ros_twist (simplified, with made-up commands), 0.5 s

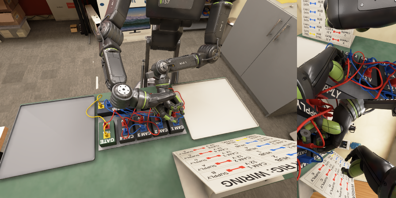R 610 17 169, 48 73 -48, -77 62 15, 13, tips 15 27 124, 15 67 125, 6 43 74, -10 41 66, -22 39 59. L 567 -47 57, 52 -35 -78, -61 -79 -4, 1, tips 17 -35 108, 18 -58 109, 6 -45 63, -10 -43 56, -22 -41 51. Base. Camera 856 -102 625, -57 1 -82, -6 100 5

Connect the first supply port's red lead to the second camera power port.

right_twist: {linear: {x: -0.001, y: 0.000, z: 0.001}, angular: {x: 0.00, y: 0.00, z: 0.00}}
right_gripper: {position: 0.013}
right_thumb: {thumb_x: 0.000, thumb_y: 0.000, thumb_z: 0.000}
right_index: {index_x: 0.000, index_y: 0.000, index_z: 0.000}
right_middle: {middle_x: 0.000, middle_y: 0.000, middle_z: 0.000}
right_ring: {ring_x: 0.000, ring_y: 0.000, ring_z: 0.000}
right_little: {little_x: 0.000, little_y: 0.000, little_z: 0.000}
left_twist: {linear: {x: -0.006, y: 0.006, z: 0.003}, angular: {x: 0.00, y: 0.00, z: 0.00}}
left_gripper: {position: 0.015}
left_thumb: {thumb_x: -0.006, thumb_y: 0.065, thumb_z: 0.027}
left_index: {index_x: -0.012, index_y: -0.060, index_z: 0.028}
left_middle: {middle_x: 0.000, middle_y: 0.003, middle_z: 0.017}
left_ring: {ring_x: 0.000, ring_y: 0.004, ring_z: 0.019}
left_little: {little_x: 0.002, little_y: 0.004, little_z: 0.014}
cmd_vel: {linear: {x: 0.000, y: 0.000}, angular: {z: 0.000}}
